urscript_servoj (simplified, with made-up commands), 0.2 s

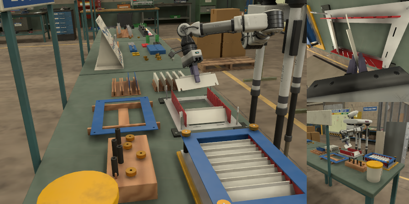R joints -82 110 92 104 93 100 -36, 641 335 125, -13 45 -88, 23 -85 -47, 6. Torso joints 688. Base. Camera 960 1506 488, -10 -93 -36, -99 12 -3
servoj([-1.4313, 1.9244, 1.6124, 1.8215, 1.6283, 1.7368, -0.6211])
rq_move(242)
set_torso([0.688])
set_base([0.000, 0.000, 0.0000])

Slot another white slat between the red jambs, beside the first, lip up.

servoj([-1.4645, 1.9136, 1.6301, 1.8140, 1.7525, 1.6777, -0.4446])
rq_move(255)
set_base([0.000, 0.000, -0.0001])
